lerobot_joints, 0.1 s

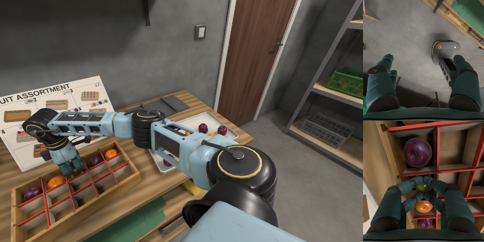R joints 75 25 -72 57 -108 92 56, 605 -199 59, 1 0 -100, -90 45 -1, 0, tips 19 -8 129, 19 6 128, -19 6 129, -19 -7 129. L joints 28 120 -6 119 -55 98 -68, 321 385 296, 0 0 -100, 0 -100 0, 112, tips 19 66 131, 19 -66 131, -19 -66 131, -19 66 131. Torso joints 643. Base. Head -62 38. Camera 93 -76 556, 37 -70 -61, -89 -46 0
{"right_j1.pos": 75.4, "right_j2.pos": 24.8, "right_j3.pos": -71.6, "right_j4.pos": 57.3, "right_j5.pos": -108.0, "right_j6.pos": 92.3, "right_j7.pos": 56.3, "right_grip.pos": 0, "right_thumb_x.pos": 18.6, "right_thumb_y.pos": -7.6, "right_thumb_z.pos": 129.0, "right_index_x.pos": 18.6, "right_index_y.pos": 5.7, "right_index_z.pos": 128.5, "right_middle_x.pos": -18.6, "right_middle_y.pos": 6.0, "right_middle_z.pos": 129.0, "right_ring_x.pos": -18.6, "right_ring_y.pos": -6.8, "right_ring_z.pos": 128.9, "left_j1.pos": 28.2, "left_j2.pos": 119.5, "left_j3.pos": -6.0, "left_j4.pos": 118.8, "left_j5.pos": -54.9, "left_j6.pos": 97.5, "left_j7.pos": -67.8, "left_grip.pos": 100, "left_thumb_x.pos": 18.6, "left_thumb_y.pos": 66.1, "left_thumb_z.pos": 131.0, "left_index_x.pos": 18.6, "left_index_y.pos": -66.1, "left_index_z.pos": 131.1, "left_middle_x.pos": -18.6, "left_middle_y.pos": -66.1, "left_middle_z.pos": 131.1, "left_ring_x.pos": -18.6, "left_ring_y.pos": 66.1, "left_ring_z.pos": 131.0, "t1.pos": 643.2, "forward.pos": 0.0, "left.pos": 0.0, "turn_left.pos": 0.0, "pan.pos": -62.4, "tilt.pos": 37.8}

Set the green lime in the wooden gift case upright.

{"right_j1.pos": 75.3, "right_j2.pos": 24.4, "right_j3.pos": -71.8, "right_j4.pos": 56.3, "right_j5.pos": -108.1, "right_j6.pos": 91.9, "right_j7.pos": 54.3, "right_grip.pos": 5, "right_thumb_x.pos": 18.6, "right_thumb_y.pos": -10.6, "right_thumb_z.pos": 130.9, "right_index_x.pos": 18.6, "right_index_y.pos": 11.4, "right_index_z.pos": 130.6, "right_middle_x.pos": -18.6, "right_middle_y.pos": 11.2, "right_middle_z.pos": 131.1, "right_ring_x.pos": -18.6, "right_ring_y.pos": -10.2, "right_ring_z.pos": 130.6, "left_j1.pos": 28.0, "left_j2.pos": 119.5, "left_j3.pos": -5.9, "left_j4.pos": 118.7, "left_j5.pos": -54.9, "left_j6.pos": 97.5, "left_j7.pos": -67.8, "left_grip.pos": 100, "left_thumb_x.pos": 18.6, "left_thumb_y.pos": 66.1, "left_thumb_z.pos": 131.0, "left_index_x.pos": 18.6, "left_index_y.pos": -66.1, "left_index_z.pos": 131.1, "left_middle_x.pos": -18.6, "left_middle_y.pos": -66.1, "left_middle_z.pos": 131.1, "left_ring_x.pos": -18.6, "left_ring_y.pos": 66.1, "left_ring_z.pos": 131.0, "t1.pos": 643.2, "forward.pos": 0.0, "left.pos": 0.0, "turn_left.pos": 0.0, "pan.pos": -62.2, "tilt.pos": 37.8}
